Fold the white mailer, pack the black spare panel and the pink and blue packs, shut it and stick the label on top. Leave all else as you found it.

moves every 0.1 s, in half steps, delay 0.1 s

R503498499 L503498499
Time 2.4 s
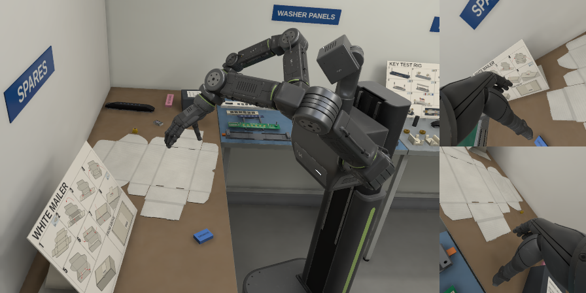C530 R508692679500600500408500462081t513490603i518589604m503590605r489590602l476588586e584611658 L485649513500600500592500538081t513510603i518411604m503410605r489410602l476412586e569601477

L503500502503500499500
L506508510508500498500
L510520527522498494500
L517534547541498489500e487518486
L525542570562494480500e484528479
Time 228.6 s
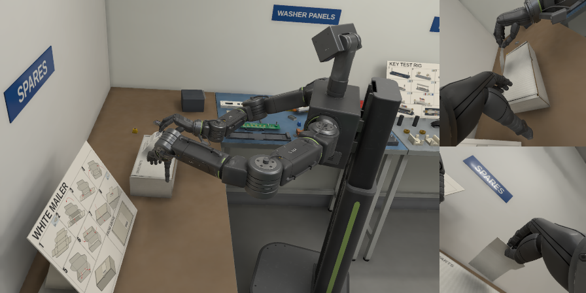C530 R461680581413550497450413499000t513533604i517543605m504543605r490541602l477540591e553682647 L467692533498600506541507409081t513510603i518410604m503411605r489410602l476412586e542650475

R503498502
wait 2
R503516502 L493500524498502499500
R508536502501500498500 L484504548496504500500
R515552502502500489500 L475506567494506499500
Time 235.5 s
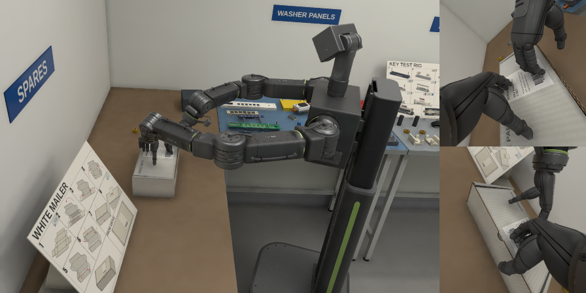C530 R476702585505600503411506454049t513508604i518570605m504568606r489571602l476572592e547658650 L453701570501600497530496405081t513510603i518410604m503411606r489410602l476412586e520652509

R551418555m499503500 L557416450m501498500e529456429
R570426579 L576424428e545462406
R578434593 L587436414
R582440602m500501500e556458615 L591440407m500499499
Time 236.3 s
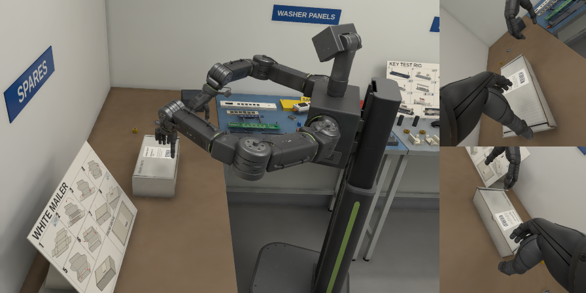C530 R494680606504600503411505454050t513508604i518570605m503570605r489571602l476572592e558645676 L472680550501600496531496405081t513510603i518410604m503411605r489410602l476412586e534643483

hold
hold
hold
hold
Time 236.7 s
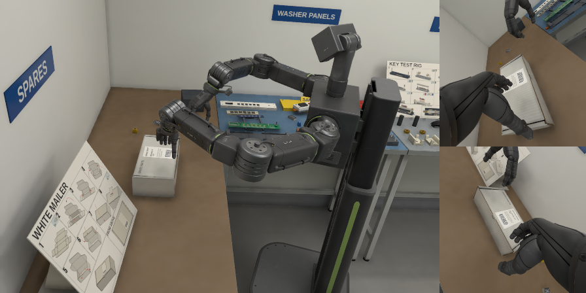C530 R494680607506600503411506454050t513508604i518570605m503570605r489571602l476572592e558644676 L472680549502600496530495405081t513510603i518410604m503411605r489410602l476412586e534643483

R505498503 L503498502
R505498503
hold
hold
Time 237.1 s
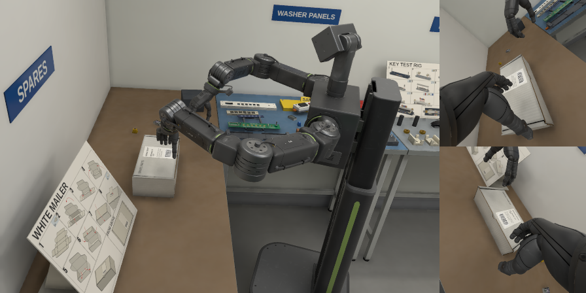C530 R495680607506600503411506454050t513508604i518570605m503570605r489571602l476572592e559644676 L472680549502600496530495405081t513510603i518410604m503411605r489410602l476412586e534643483

L503498502
hold
hold
hold
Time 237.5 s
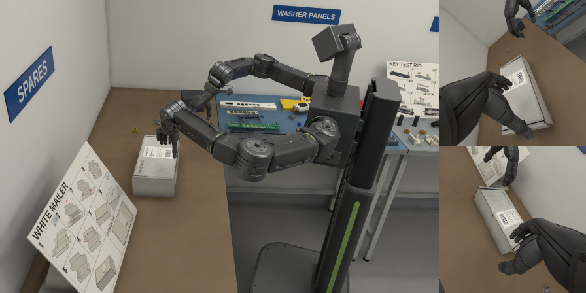C530 R495680607506600503411506454050t513508604i518570605m503570605r489571602l476572592e559644676 L472680549502600496530495405081t513510603i518410604m503411605r489410602l476412586e534643483

hold
hold
hold
hold
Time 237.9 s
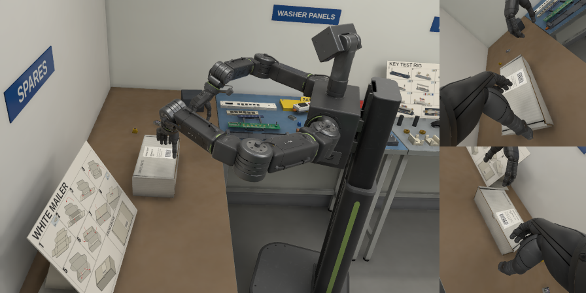C530 R495680607506600503411506454050t513508604i518570605m503570605r489571602l476572592e559644676 L472680549502600496530495405081t513510603i518410604m503411605r489410602l476412586e534643483

done
